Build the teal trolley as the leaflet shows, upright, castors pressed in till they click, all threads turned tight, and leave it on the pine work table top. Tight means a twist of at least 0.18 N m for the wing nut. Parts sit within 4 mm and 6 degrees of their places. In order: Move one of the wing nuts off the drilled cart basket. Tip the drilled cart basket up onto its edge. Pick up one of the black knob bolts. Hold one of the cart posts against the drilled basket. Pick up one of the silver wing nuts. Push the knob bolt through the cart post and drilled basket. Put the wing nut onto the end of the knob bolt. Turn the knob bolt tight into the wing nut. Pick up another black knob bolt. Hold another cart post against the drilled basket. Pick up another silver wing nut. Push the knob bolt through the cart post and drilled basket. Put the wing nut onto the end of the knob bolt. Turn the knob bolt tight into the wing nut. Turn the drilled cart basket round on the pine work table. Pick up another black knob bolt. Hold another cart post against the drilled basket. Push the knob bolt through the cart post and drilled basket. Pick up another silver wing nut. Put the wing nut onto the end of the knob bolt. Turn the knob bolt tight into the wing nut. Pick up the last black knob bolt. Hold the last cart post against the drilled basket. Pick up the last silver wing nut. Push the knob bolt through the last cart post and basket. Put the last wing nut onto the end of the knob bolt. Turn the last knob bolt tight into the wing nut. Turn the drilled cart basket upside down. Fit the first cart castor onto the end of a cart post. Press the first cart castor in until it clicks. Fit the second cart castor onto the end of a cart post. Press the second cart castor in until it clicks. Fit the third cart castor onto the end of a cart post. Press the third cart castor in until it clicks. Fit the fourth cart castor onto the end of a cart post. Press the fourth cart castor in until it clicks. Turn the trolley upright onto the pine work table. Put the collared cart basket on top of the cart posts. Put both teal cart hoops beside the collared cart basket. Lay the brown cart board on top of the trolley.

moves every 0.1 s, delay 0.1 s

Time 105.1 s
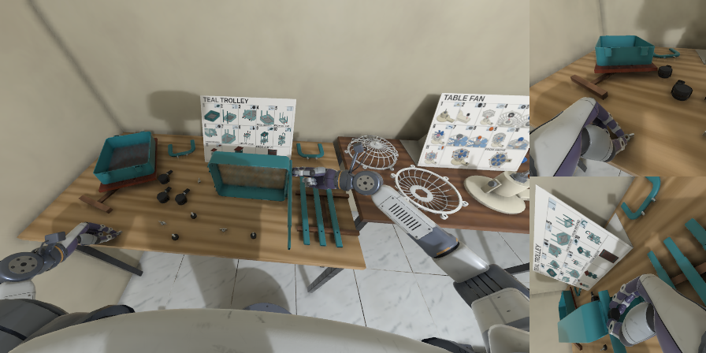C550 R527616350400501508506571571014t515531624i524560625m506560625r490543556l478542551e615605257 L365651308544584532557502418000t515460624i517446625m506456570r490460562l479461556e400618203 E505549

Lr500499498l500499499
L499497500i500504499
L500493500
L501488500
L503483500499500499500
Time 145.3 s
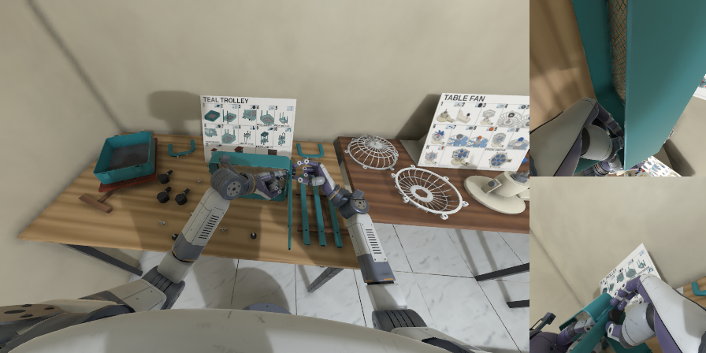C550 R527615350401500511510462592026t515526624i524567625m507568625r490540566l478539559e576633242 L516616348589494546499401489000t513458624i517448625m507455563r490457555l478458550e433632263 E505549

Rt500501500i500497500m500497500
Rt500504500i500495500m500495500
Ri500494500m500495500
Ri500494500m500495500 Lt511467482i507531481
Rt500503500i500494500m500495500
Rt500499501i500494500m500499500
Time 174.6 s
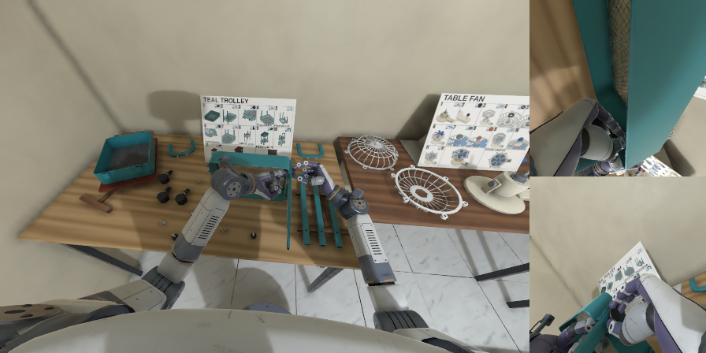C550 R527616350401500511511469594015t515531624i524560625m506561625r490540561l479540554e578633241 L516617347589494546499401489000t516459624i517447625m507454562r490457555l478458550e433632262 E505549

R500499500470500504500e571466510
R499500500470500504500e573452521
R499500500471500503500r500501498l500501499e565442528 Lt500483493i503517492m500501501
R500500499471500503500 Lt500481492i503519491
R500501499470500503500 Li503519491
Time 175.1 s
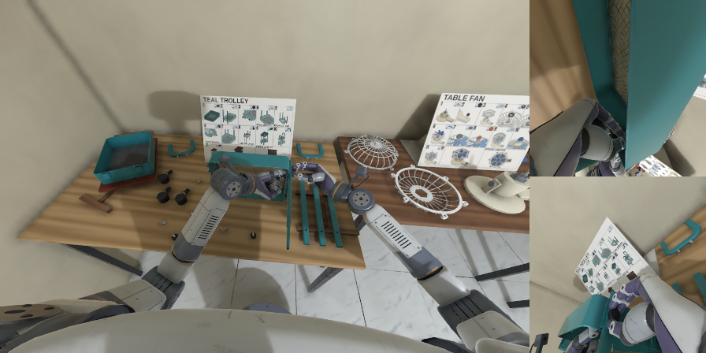C550 R527615350401500511511521597015t513531624i524560625m506561625r490541557l478541552e611613249 L516616348589494546499401489000t517460624i517447625m507455562r490457555l478458550e432632263 E505549

R500501500470500504500t503510497m500494498r500501499l500501499
R500500500464500504500t503509498i499496499m500495498 Lt501481492
R500500500456500505500t503507498i499497499r499502499
R500500500452500505500t502507498m500496499r499501500
R500500500451499506500e493485529
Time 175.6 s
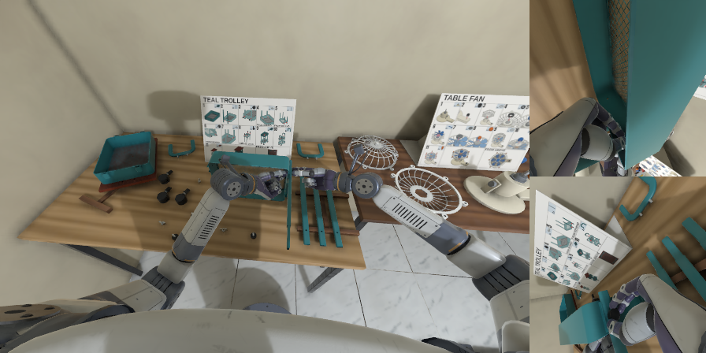C550 R527616350401500512507577564015t514531624i524560625m506561625r490543556l478542551e620597260 L516617348589494546499401489000t516460624i517448625m507455563r490457555l478458550e433632263 E505549

R500499500451499506500t502509498i499496499
R500499500451499506500t502510498i499495499m499495498
R500499500451499505500t502511497
R500499500451499505500
R500500500451500506500i499494498m500494498
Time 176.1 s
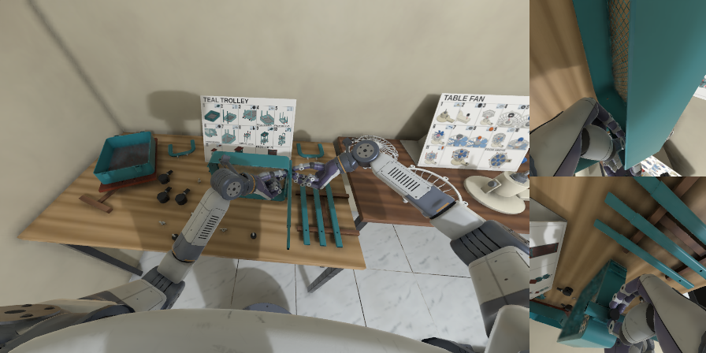C550 R527616350401500511497597476015t515531624i524560626m506561625r490543556l478542551e613591276 L516617348589494546499401489000t516460624i517448625m507455563r490457555l478458550e433632263 E505549

R500500500452500506500e473496527
R500499500458499505500
R500499500466499504500
R500500500480500503500t501509498i499495499m500495498
R500500500t501507498i499496499m500496498 Lt501484494i503515493
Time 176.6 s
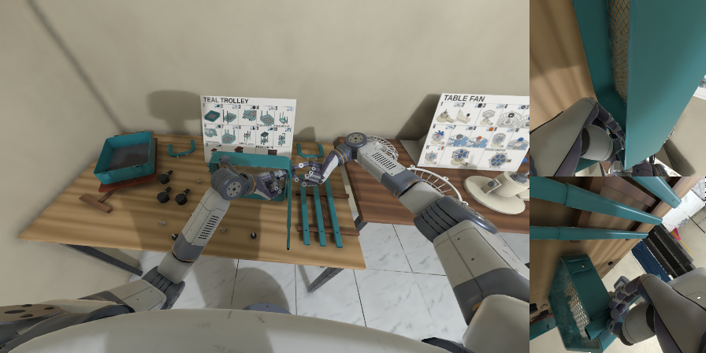C550 R527616350401500511491548413015t515531624i524560625m506561625r490543556l478542551e600590289 L516617347589494546499401489000t516460624i517448625m507455563r490457555l478458550e433632262 E505549

hold
hold
Rt501506499i499497499m500497499 Lt500483493i497517492
R500500500502500500500t500503500i500499500m500499500 Lt501479491i497520489
R500500500512500498500t500499500i500501500m500501500e510496496 Lt502476489i499524487
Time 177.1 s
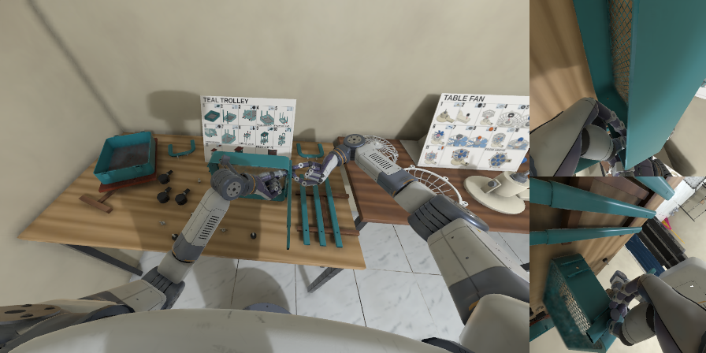C550 R527616350401500511490543410015t514530624i524560626m506561625r490543556l478542551e598590290 L516617347589494545499401490000t517459624i523448625m507455563r490457555l478458550e433632262 E505549

R500500500525500497500t500497500i500503500m500503500
R500500500537500496500t500495500i500505500m500505500 Lt505474488
R501500500544500495500t500496500 Lt506471486i506528485
R501500499547500494500t500499500 Lt507468484i507530482
R500500499549500494500i500503500m500502500r500499501l500499501e527501471 Lt507467482i507532480
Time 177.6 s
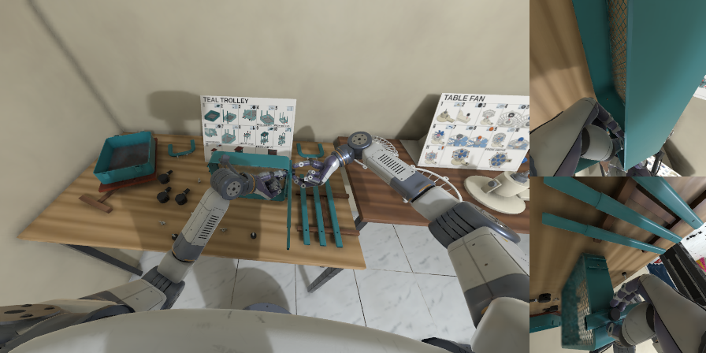C550 R527616350401500511495587451025t514525624i524566626m506566625r490543556l478542551e611589280 L516616348589494546499401489000t514459624i517448625m507455563r490457555l478458550e432632263 E505549

R500500500549500495500i500502500r500500503l501497503
R501500500548500495500r500499504l501497504
R501500500549501495500r501497504l501499505
R500500499550501495500t501500500r500498506l500500503e513509470
R500500499549501495500r500499505l500500502
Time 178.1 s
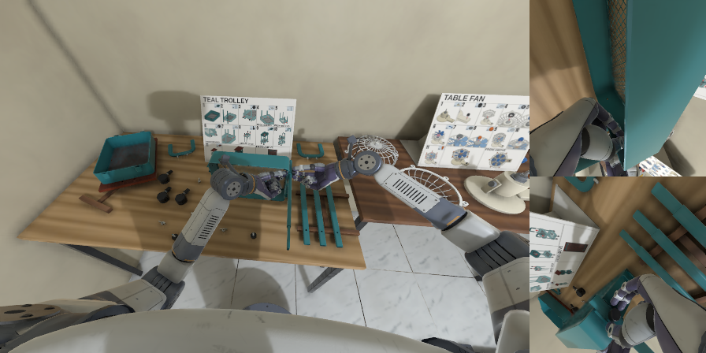C550 R527615350401500510504591541026t514526624i524568626m506567625r490540561l478539556e621593264 L516616348589494546499401489000t514459624i517448625m507455563r490457555l478458550e432632263 E505549

R501501500547501495500l500500502
R501501500540500496500r500500502
R499499500534500497500i500499499l501500502
R498501500530500497500e476542477
R498501500530500497500e456559469
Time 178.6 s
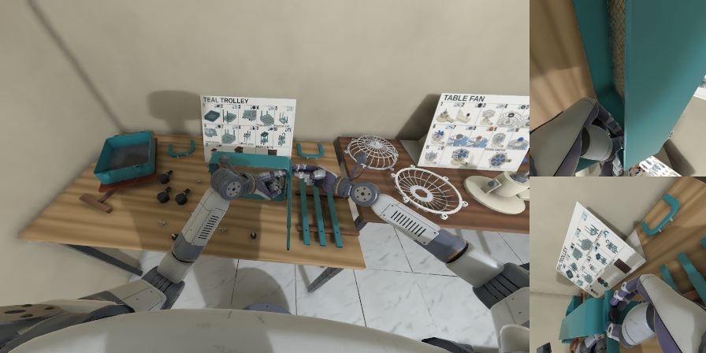C550 R527615350401500510509542590026t515526624i524568626m506567625r490540566l478539558e619601255 L516617348589494546499401489000t514459624i517448625m507455563r490457555l478458550e432632262 E505549

R499501500530500497500e438563468
R500501500531501497500e425557473
R500502499530501497500e426543483
R500502499529500497500
R500501500523500498500
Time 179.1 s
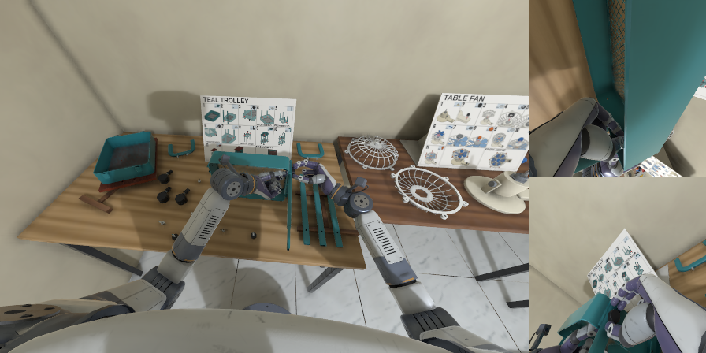C550 R527615350401501511511486598026t515526624i523567625m506567625r490540566l479539559e588630241 L516617348589494546499401489000t514459624i517448625m507455563r490457555l478458550e433632263 E505549

R500501500512500499500 Lt509467482
hold
hold
hold
hold
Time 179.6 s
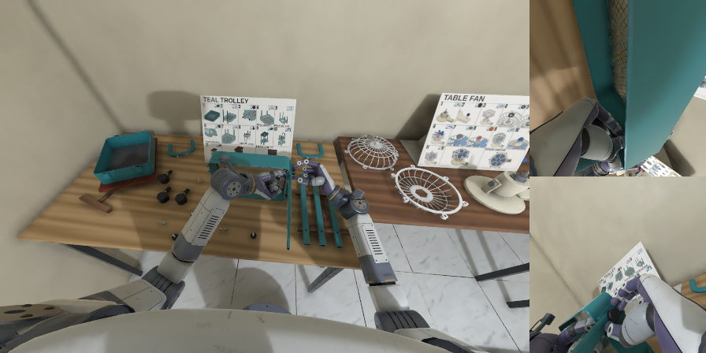C550 R527616350401500511510466593026t515526624i523567625m506567625r490540566l479539559e578633242 L516617348589494546499401489000t515459624i517448625m507455563r490457555l478458550e433632263 E505549

R500499500t500505500i500497501m500495500
hold
Rt500505500i500496500m500495500
Rt499500500i500494500m500495500
Ri500494500m500499500
Ri500494500
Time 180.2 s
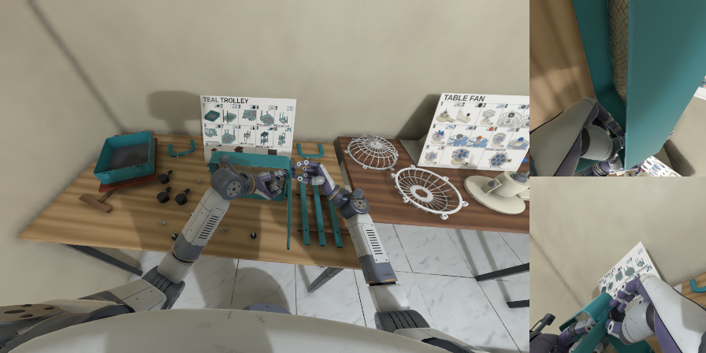C550 R527615350401500511510466593018t515530625i524562626m506562626r490540566l479539559e578633242 L516617348589494546499401489000t515459624i517448625m507455563r490457555l478458550e433632263 E505549

Rt500503499i500498499m500498499
Rt501508498i500498499m500496499r500500499
Rt501509498i499497499r500500497l500500498
Rt501509498i499496499m500496499 Lt508470485i506529483
R500500500t500509498i499495498m499495498r500500497l501500497 Lt507477489i504523488m500500499
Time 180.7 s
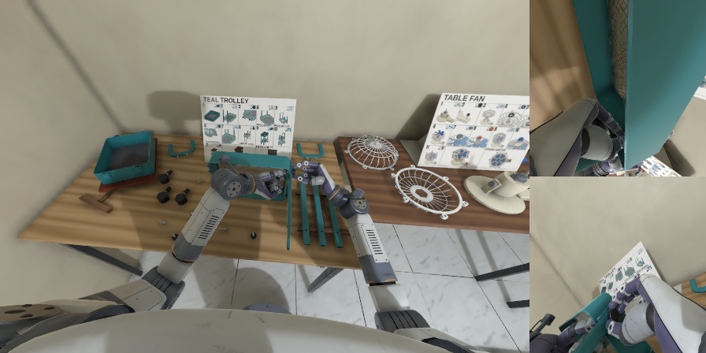C550 R527615350401500511510466593016t515530624i524560626m507561626r490540565l479539559e578633242 L516617347589494546499401489000t515459624i517448625m507455563r490457555l478458550e433632262 E505549

Rr500500497
Rl501501498
Ri499496499r500500497l500500498 Lt506483494i503516493
R500500500494500501500 Lt505485494i502515493
R500500500482500502500r500501497l500500498
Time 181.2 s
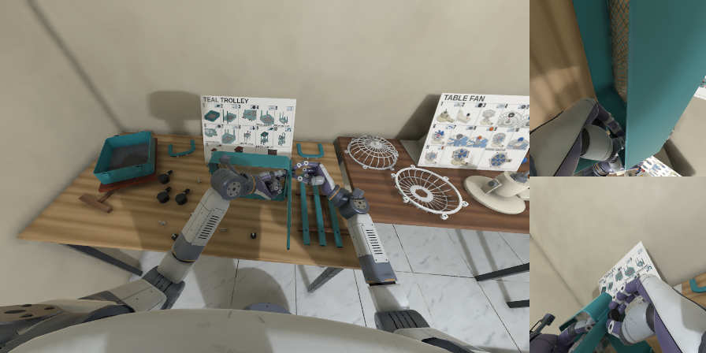C550 R527615350401500511510466593015t515530624i524559625m506561625r490540561l479540555e578633242 L516617348589494546499401489000t516459624i517448625m507455562r490457555l478458550e433632263 E505549

R500499500473500503500e551481500 Li502514494
R499499500470500503500e570465510
R499500499470500503500r500501499l500501499e571454519
R499500499471500504500t502509498e563444527 Lt503483494i503514494m499500501
R499500499470500504500r500501499l500501499 Lt503478492i504518492
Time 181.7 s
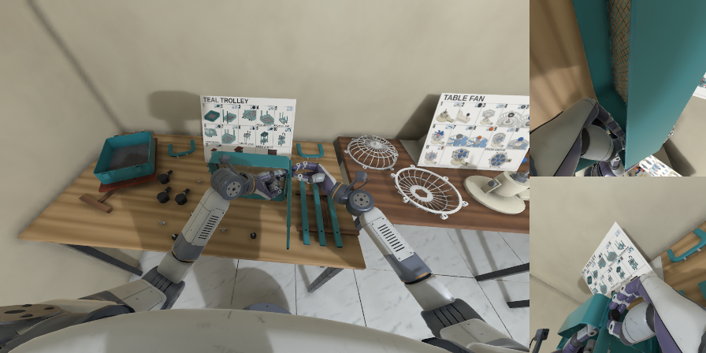C550 R527615350401501511511511599015t514530624i524559625m506561625r490541558l479540553e604620246 L516616348589494546499401489000t518461624i517448625m507455562r490457555l478458550e432632263 E505549

R500501500470500503500t503510498i499496499m500494498l500501499 Lt503475489i504521489
R500501500470500503500t503510497r499501499 Lt504471486i505525487
R500501500463500504500i499495498 Lt504467483i506527484
R500500500456500505500r500501499 Lt505465481i507530482
R500500500452500505500e498482527
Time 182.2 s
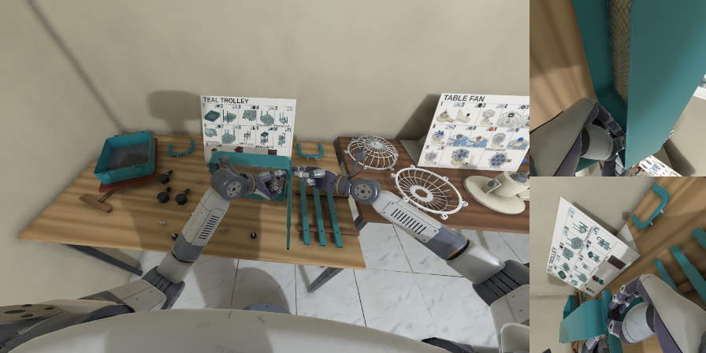C550 R527616350401500511508565576015t515531624i524560626m506561625r490542557l478542551e620598258 L516616348589494546499401489000t518460625i517449624m506455563r490457555l478458550e433632263 E505549

R500500500451500506500t501508498i499496499m500495498
R500499500450499506500 Lt504465481
R500499500451499506500
R500499500451499506500
R500499500451499506500
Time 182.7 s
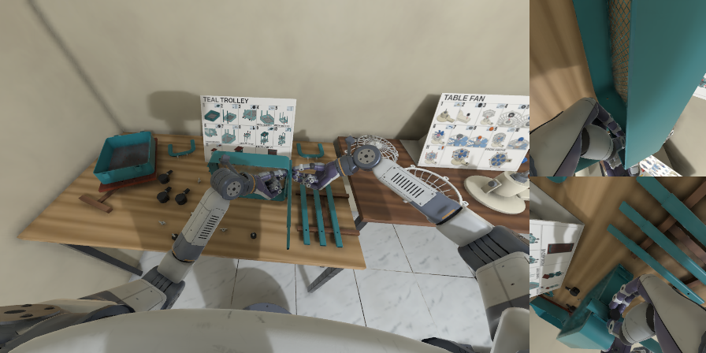C550 R527616350401500512498599485015t515531624i524560626m506561626r490543556l478542551e613591276 L516616347589494546499401489000t517460624i517449624m506455563r490457555l478458550e433632263 E505549

R500499500451499505500
R500499499452499505500t502509498i499494498m500493497e473495527
R500499499459500505500t502511497i499493498m500492497
R500499500467500504500e480497517
R500499500480500503500t502510497
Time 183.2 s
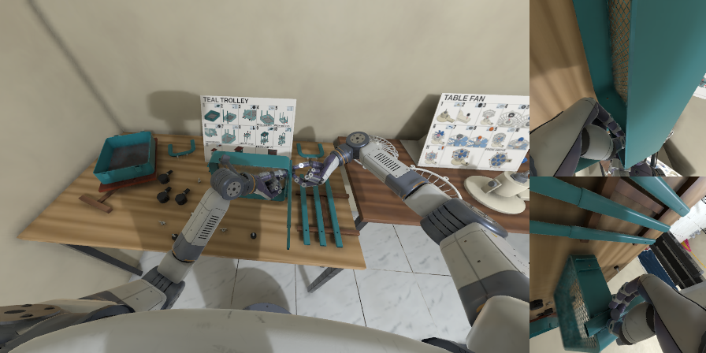C550 R527616350401501511491558419014t515531624i524560626m507561625r490543556l478542551e602590287 L516616347589494546499401489000t517460624i517449624m506455563r490457555l478458550e433632262 E505549

hold
R500499499499500501500
hold
R500499500
hold
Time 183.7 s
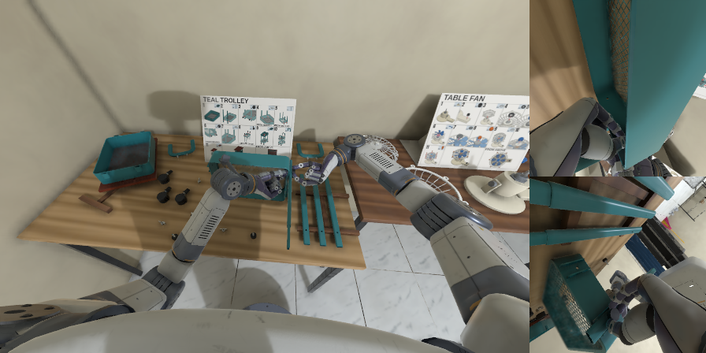C550 R527616350401500511490543410014t515531624i524560626m507561625r490543556l478542551e599589290 L516616347589494545499401489000t517460624i517449624m506455563r490457555l478458550e433632263 E505549

Rt501507498i499496498m500496498
Rt500501500i500499500m500499500 Lt503465481
Rt500498500i500502500m500502500
Rt500496500i500504500m500504500
Rt500494500i500507500m500506500r500499501l500499501
Rt500497500i499507499r500497503l500500503
Ri499504500r500498506l500499504 Lt504467482i507529482
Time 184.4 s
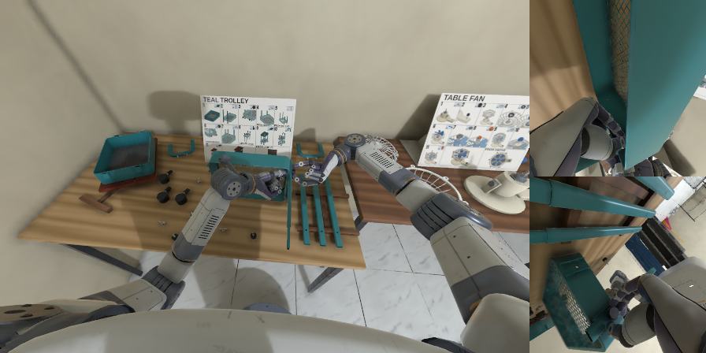C550 R527615350401500511490543410025t515526624i525566626m507566625r490542557l478541552e599589290 L516616348589494546499401489000t516459624i517448625m506455563r490457555l478458550e433632263 E505549

Ri499501500m499502500l501497504 Lt503474488i505523488m500499499
R500501500505500499500i500499500r500500503l501498504 Lt502482493i503515493
R500500500517500498500r500500502l501499504 Lt502484494i503514494
R500500500531500496500r500500502
R500500499543500495500r500500502
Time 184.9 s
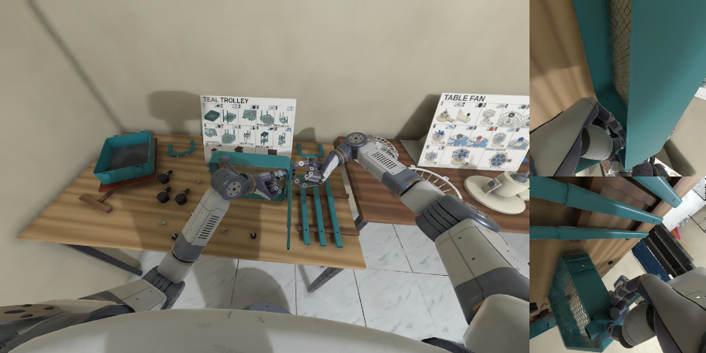C550 R527615350401500511491558419027t515526624i524568625m506568625r490540563l479539558e601589289 L516617347589494545499401489000t516459624i520447625m506454562r490457555l478458550e433632262 E505549

R500500499550500494500m501500500r500500502
R500500500553500494500m501499500r500500502
R501500500553500494500m500499500e526502469
R501499500553500494500
R500500500553500494500
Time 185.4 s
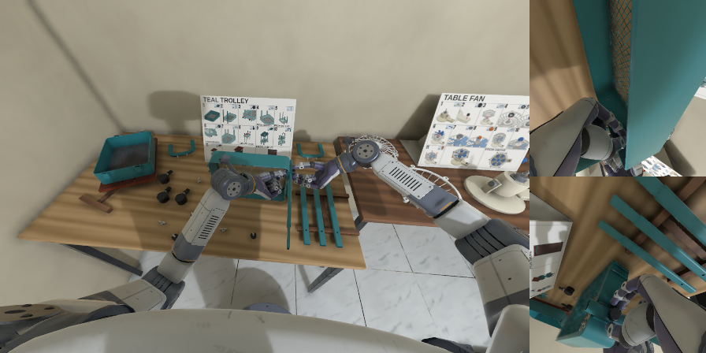C550 R527616350401500510500600500027t515526624i524568625m506567625r490540566l479539559e616590275 L516617347589494545499401489000t516459624i520447625m506454562r490457555l478458550e432632263 E505549

R500500500553501494500
R500500500550501495500
R500500499542500496500e504513478
R501501500536501496500 Lt503485494i499516493m500501501
R500501500533501497500i500499500
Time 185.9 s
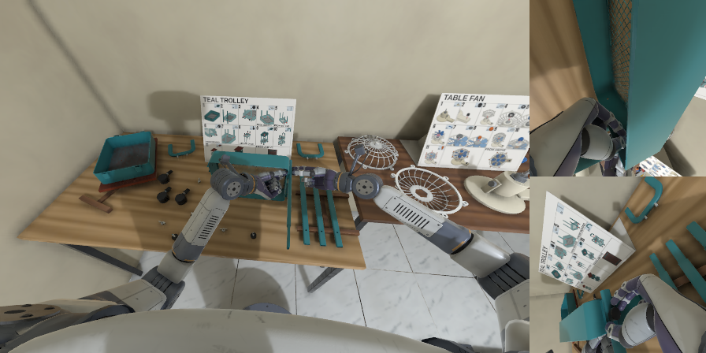C550 R527615350401501510508561578027t515526624i524568625m506567625r490540566l479539559e621596259 L516616348589494545499401489000t516459624i520447625m506454562r490457555l478458550e432632263 E505549

R498501500532500497500e480538477
R499501501530500497500e462556470
R499501500529500497500e446562468
R499501500531500497500e432559471
R500501499533500497500
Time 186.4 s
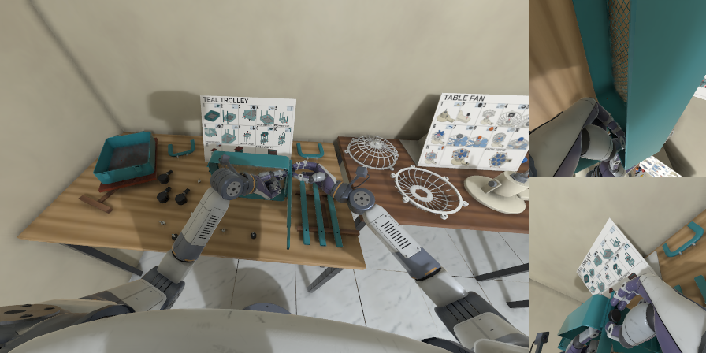C550 R527615350401501510511501599026t515526624i524567625m506567625r490540566l479539559e599624244 L516616348589494546499401489000t516459624i516447625m506455563r490457555l478458550e432632263 E505549

R500501499534500497500
R500501500534500497500
R499501500534500497500e457511510
R499500500526501497500e480503512
R500500500514501498500
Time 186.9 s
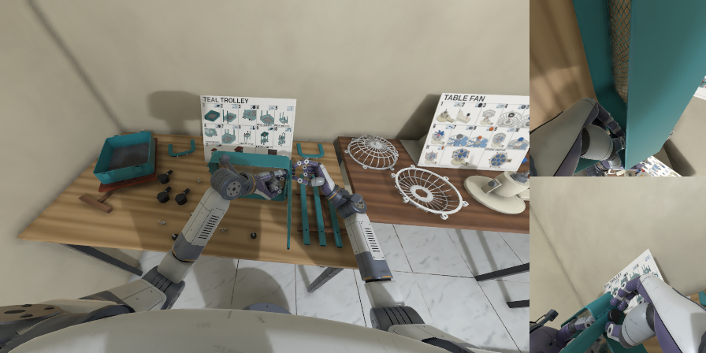C550 R527615350401500511510448585026t515526624i524567625m506567625r490540566l479539559e576633243 L516616348589494546499401489000t516460624i517447625m506455563r490457555l478458550e433632263 E505549

hold
hold
hold
Rt500505500i500495500m500495500
hold
Ri500495500m500495500
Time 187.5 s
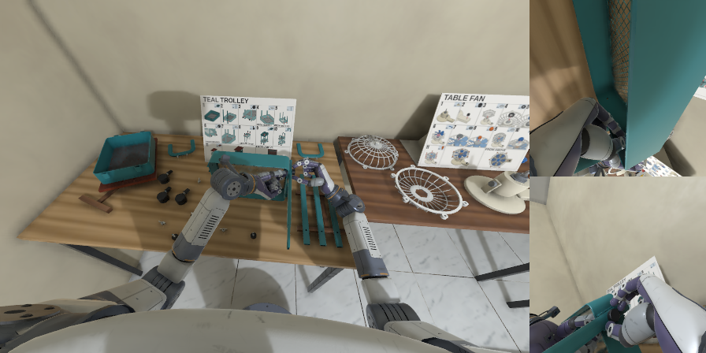C550 R527615350401500511509442581022t515528624i524565625m506565625r490540566l479539559e574633245 L516616348589494546499401489000t516460624i517447625m506455563r490457555l478458550e433632263 E505549

Rt500499500i500495500m500495500
Ri500495500m500495500
Ri500494500m500499500
Rt500503499i499499499m500499499
Rt500508498i499499499m500497498r500500499l500500499
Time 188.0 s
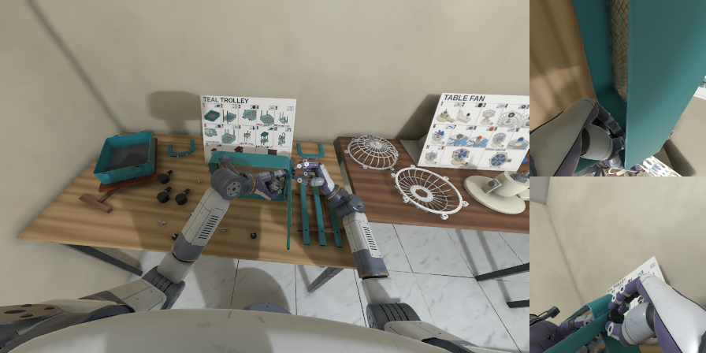C550 R527615350401500512509442581017t515527625i524558626m506560626r490540566l479539559e574633245 L516616347589494546499401489000t516460624i517447625m506455563r490457555l478458550e433632263 E505549

Rt501510497i499498498m500496498r500500497l500500497
Rt501509498i499496498l501500497
Ri499496499r500500497
Rr500500497l501501498
Rl500500498
Rt500507499r500500497l500500498
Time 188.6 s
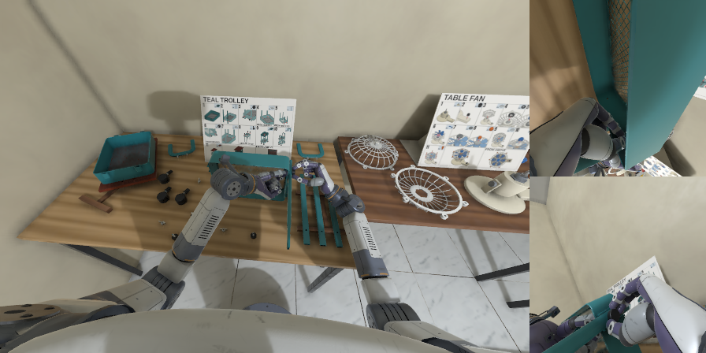C550 R527615350401500511509442581015t515530624i524559625m506560625r490540562l479539556e574633245 L516616348589494546499401489000t516460624i517447625m506455563r490457555l478458550e433632263 E505549

R501500500494499501500r500500497l500500498
R501500500481499502500
R500500500471500503500
R500500499468501504500r499501499l500501499e550483493
R500500500466500504500 Lt501483494i503514494
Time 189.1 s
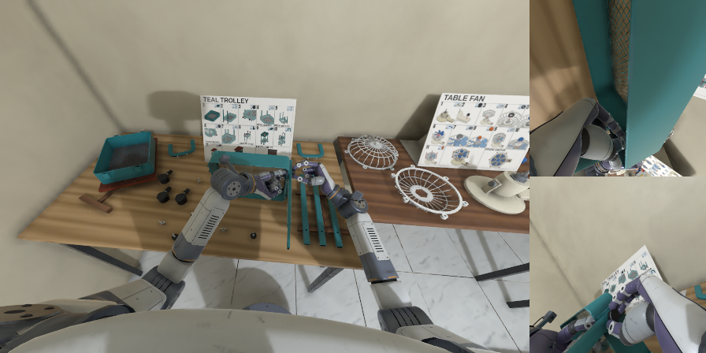C550 R527615350401500511510464593015t514530624i523559625m506561625r491540558l479539553e582632243 L516616348589494546499401489000t517460624i517448625m506455563r490457555l478458550e433632263 E505549

R500500500466500503500t503509498i500496499m500494498r500501499l500501499
R499500500468500503500t503507498m500495498r500501499l500501499
R499500499471500504500t503508498m500494498
R499499499471500504500t503509497i499495498m499493497r500501499l500501499 Lt501480492i500519491
R500500499470500503500t503510497m499492497r500501499e529450527 Lt501479491i499519490
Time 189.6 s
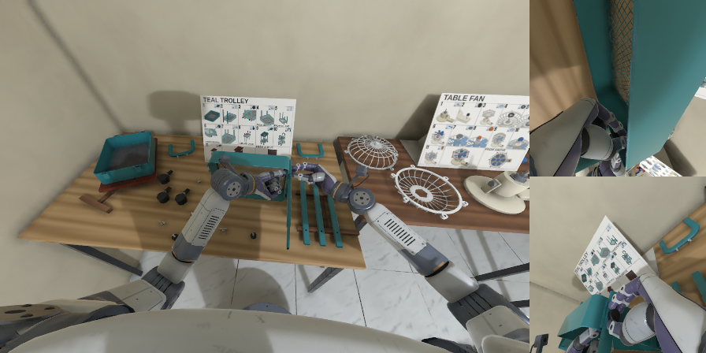C550 R527615350401500511511523597015t514530624i524559625m507561626r490541557l478541552e614609251 L516617347589494545499401489000t517460625i521447625m506455563r490457555l478458550e432632262 E505549

R501500499469500503500 Lt502476489i502522489
R501500500477500502500t503506499i499497499m500494498r499501499
Rt503507499i499496499 Lt503483493i502514494m500500499
hold
Lt503481492i503516493
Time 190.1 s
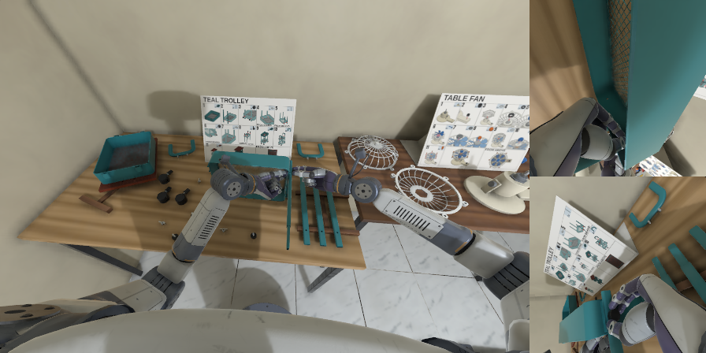C550 R527616350401500511509561579015t515530624i524559625m506561626r490543556l478542551e623594259 L516617347589494546499401489000t516460624i517448625m506455563r490457555l478458550e433632262 E505549

Rt503508498 Lt502483493i502514494
Rt503511497i498495498m500493497
Ri498494498
Rm499492497 Li503514494
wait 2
R500500500488500502500t503512497 Lt503480492i502518492m500500501
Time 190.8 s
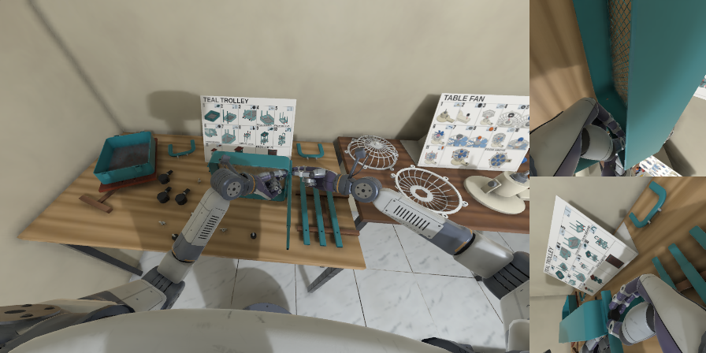C550 R527616350401500511509561579014t515530624i524559625m506561626r490543556l478542551e623594259 L516617347589494545499401489000t516460624i518447625m506455562r490457555l478458550e433632262 E505549

R500500500475500503500t503513496i499493498 Lt503476489i502521489
R500500500465500504500t503512497i499494498r500501500e499485518 Lt503475488i503523488
R500499500459500505500t503511497m500493497 Lt503478490i503519490
R500499500462499504500 Lt502483494i502514494m500500499
R500499500471499503500m500492497
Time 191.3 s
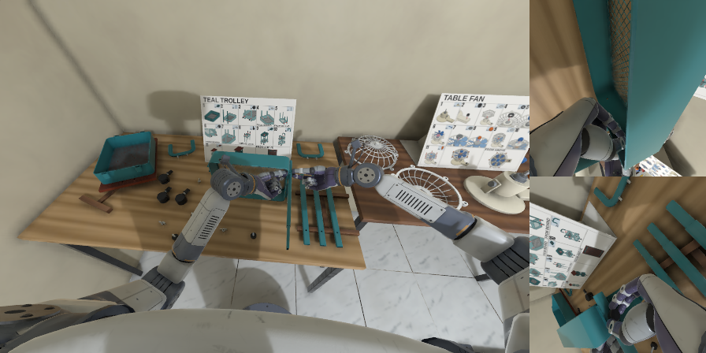C550 R527616350401500512505591541014t515531624i524559625m506561626r490543556l478542551e622589266 L516617347589494546499401489000t516460624i517448625m506455563r490457555l478458550e433632263 E505549

R500499500484499502500 Lt503481493i503515494
Rt503510497 Lt504477490i504519491
R500499499499500500500t503511497 Lt504474488i504523488
Rt503512496i499492497m500491496 Lt504471486i504526486
Rt503514495m500490495 Lt504473487i505524487
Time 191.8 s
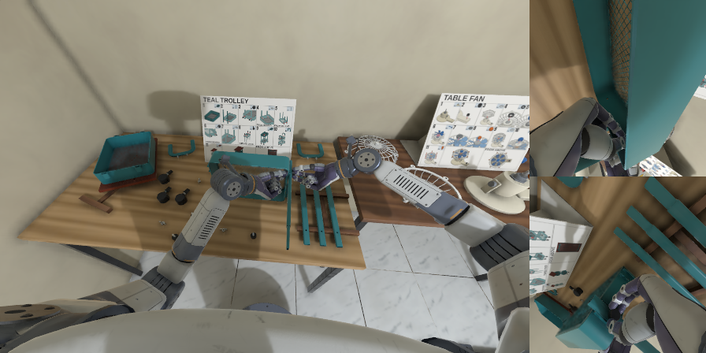C550 R527616350401500511502599514014t515531624i524559625m506561626r490543556l478542551e619588271 L516617347589494546499401489000t516460624i517448625m506455562r490457555l478458550e432632262 E505549

R500499500498500500500t503515495i498491497m500489495 Lt505470484i506527485
R500499500489500501500 Lt505467482i506529482
R501499500477500503500 Lt505465481i507531481
R501499500466500504500 Lt505466481
R500499500459500505500t503509498i498494498m499491497
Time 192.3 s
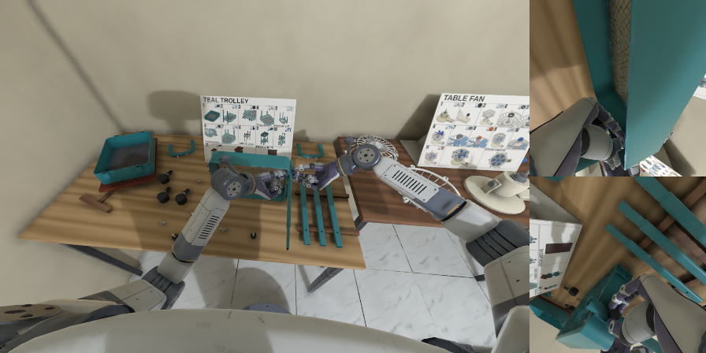C550 R527616350401500511500600496013t515532624i524559625m507561626r490543556l478542551e618587274 L516617347589494546499401489000t516459624i517448625m506455562r490457555l478458550e433632263 E505549

R500499500462500505500e481496524
R500499500471499504500t503510498m499491496
R500498499483499502500t504510497m499490495
Rt504512497i499493498m499488495
Rt504513496i499492497m499487494
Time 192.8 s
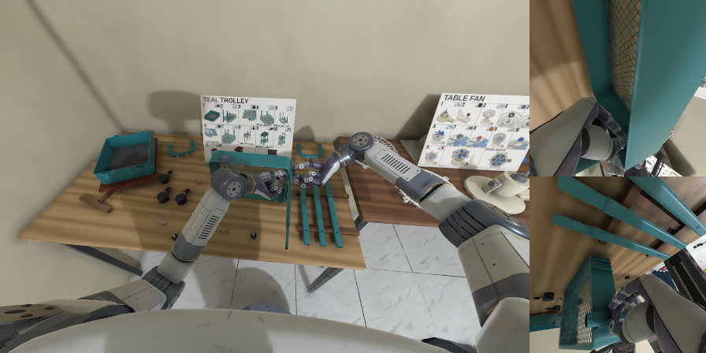C550 R527616350401500511494581442014t515532624i524559625m506563626r490543556l478542551e609586284 L516616347589494546499401489000t515459624i517448625m506455562r490457555l478458550e433632262 E505549

hold
Rm500487494
R500499500
Rt502510497i498494498m500490496
R499499499500501500500t501503499i499498499m499497499
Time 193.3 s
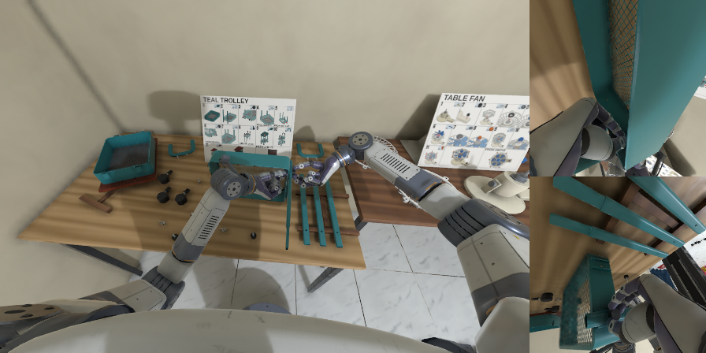C550 R527616350401500511494581442013t516532624i525558625m506562626r490543556l478542551e609586284 L516616347589494545499401489000t515459624i517448625m506455562r490457555l478458550e432632262 E505549

R499499499502502500500t500499500i500501500m499501500
R499499499512502499500t500497500i500503500m499503500
R499500500524501497500t500496500i500504500m500504500
R499500500535500495500
R500501500543500494500t500499500 Lt505469484i506528484
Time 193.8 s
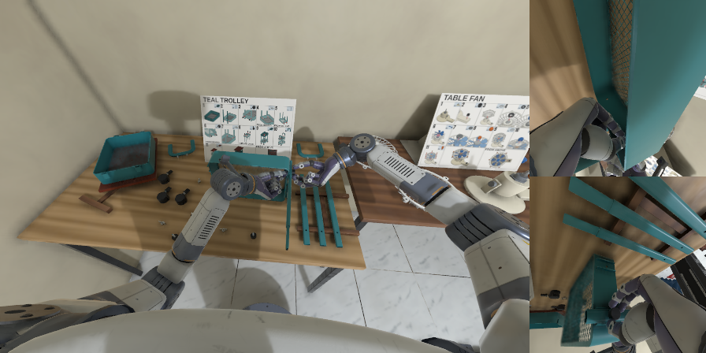C550 R527615350401500513495593464021t515529624i525563625m505566626r490543556l478542551e614586278 L516617348589494546499401489000t515459624i517448625m506455562r490457555l478458550e432632263 E505549

R501501499546500494500i500503500r500499502l500499501 Lt504476489i504521490
R501500500547500494500i499503500r500498503l501498503e518504473 Lt503484494i502513495
R501501500547500494500t500499501m501499500r501497504l501497504
R501501500546501494500r500499506l501499505 Li503514494
R501501500539501495500t500499500r500500504
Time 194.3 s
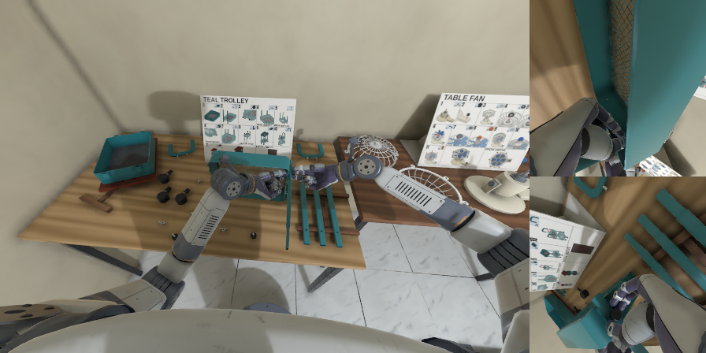C550 R527615350401500512506588548024t515528624i524566625m506567626r490541560l479539554e623590264 L516616347589494545499401489000t515460624i516447625m506455562r490457555l478458550e433632263 E505549

R500501499530500496500r500500502l500499503
R500500500517500498500r500500502l500500502
Rr500500502l500500502 Lt502482492i501516492
Rr500500502
Lt502484494i500515494
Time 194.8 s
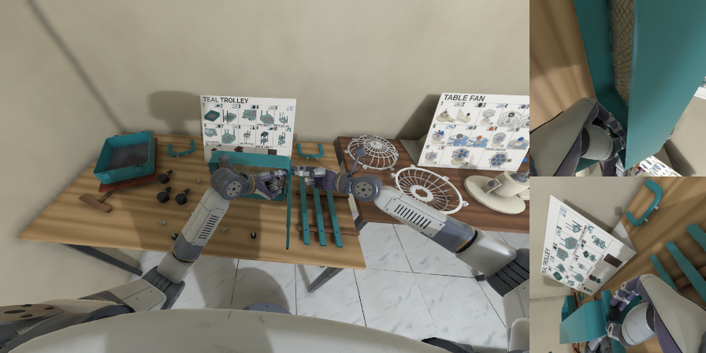C550 R527615350401500512510564576024t515527624i524567625m506566626r490541564l478539559e623592260 L516616347589494545499401489000t516459624i519447625m506455562r490457555l478458550e433632263 E505549

hold
hold
hold
Rt500504500i500495500m500494499r500500501
hold
Rt500504500i500495500m500494500
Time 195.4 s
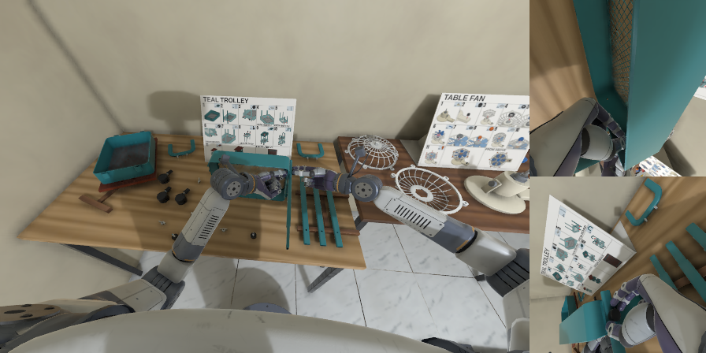C550 R527615350401500512510564576020t515529624i524564625m507563625r490541566l478539559e623592260 L516616348589494546499401489000t516460624i516447625m506455562r490457555l478458550e433632263 E505549

Rt500499500i500495500m499500500
Ri500495500
Ri500494500m500500499
Rt500504499i499498499m500496499
Rt501511498i498496498m500493498r500500498l501500498
